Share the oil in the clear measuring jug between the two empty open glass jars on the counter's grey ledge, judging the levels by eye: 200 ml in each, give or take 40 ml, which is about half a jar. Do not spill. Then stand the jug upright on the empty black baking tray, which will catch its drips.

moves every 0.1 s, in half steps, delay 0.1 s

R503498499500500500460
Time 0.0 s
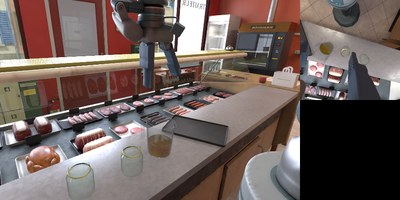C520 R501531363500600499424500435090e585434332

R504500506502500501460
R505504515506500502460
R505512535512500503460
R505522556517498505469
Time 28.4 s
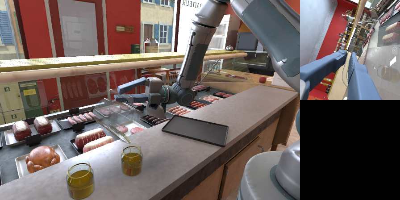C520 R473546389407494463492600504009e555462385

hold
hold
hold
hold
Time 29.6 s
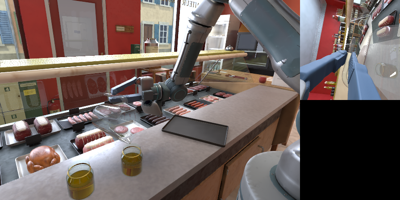C520 R465551395408506462511599489009e553463384

R464530529476502469500
R467532528476500469500
R470536525478500469500
R478534528478502469500
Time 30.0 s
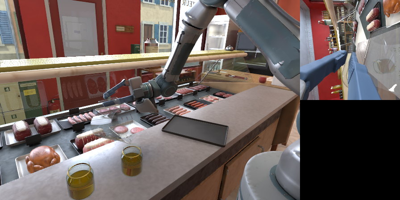C520 R457559401411520459533590473009e549466386

R487532531478502469500
R505526541477504471500
R522522552477504471500
R541518564479506472500
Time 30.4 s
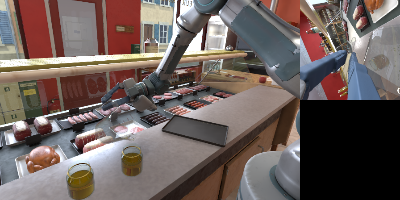C520 R457565409416532456550575458009e549470390

R553514571478506474500
R563514573478508474500
R568514571478508474500
R571514570480508475500
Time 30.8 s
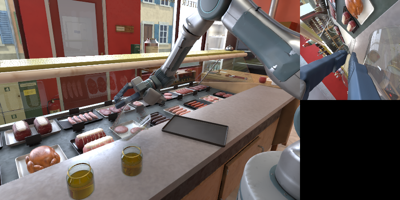C520 R469569424421540454561557444009e555474397

R574516567479508476500
R577518566478510476500
R578520562478512476500
R581520559479512478500
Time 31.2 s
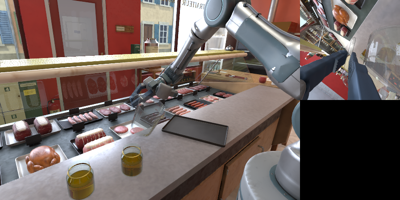C520 R485573439425546453565536433009e563478405

R582520558478512480500
R587520555478514480500
R588518554480516481500
R591516553483516484500
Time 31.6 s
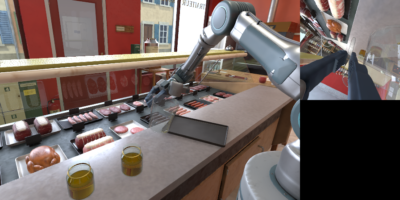C520 R506578453427549453560514421009e572484412

R593514553484516487500
R595514552485516489500
R595512552487518490500
R593516551490518492500
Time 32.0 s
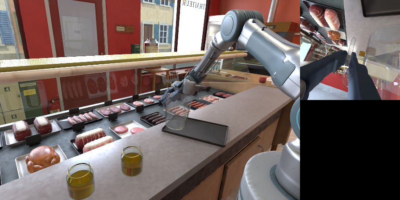C520 R523581463425550456552502415009e584490417

R591518553493518495500
R588526549497516497500
R584530548497514497500
R575534544498512499500
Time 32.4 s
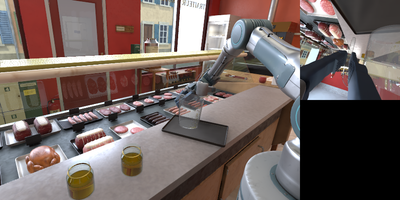C520 R542587474422550463542498409009e595497422

R566536538498510499500
R551532528500508500500
R537526520
R523518512501502498500
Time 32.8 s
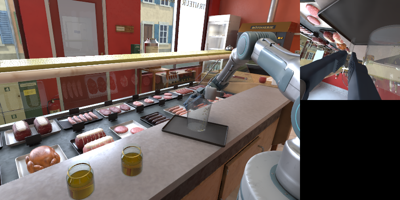C520 R553594481420550467537498407009e602506425

R513512505
R506502500500502500500
R503498497500502500500
hold
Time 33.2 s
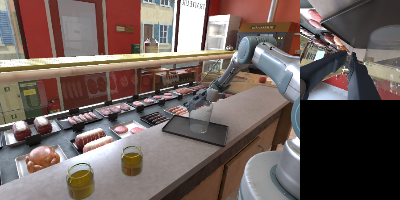C520 R555596483420550468536498407009e603508425

hold
R500496496498500499500
hold
hold
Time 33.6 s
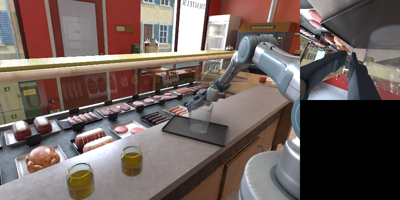C520 R555596483420550468536497407009e603508425

hold
hold
hold
R499498497
